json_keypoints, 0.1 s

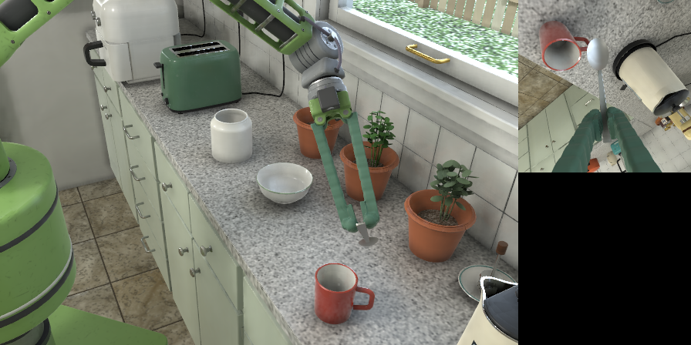R 168 -728 251, -63 -43 -65, 29 -90 31, 7. Camera -518 -779 768, 80 26 -54, 32 -95 1
{"arm": {"points": [244.1, -676.4, 328.7, 164.2, -715.2, 246.8, 172.1, -739.8, 255.2]}}

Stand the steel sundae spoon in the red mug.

{"arm": {"points": [229.5, -675.2, 332.2, 146.0, -720.3, 258.0, 155.2, -737.8, 261.0]}}
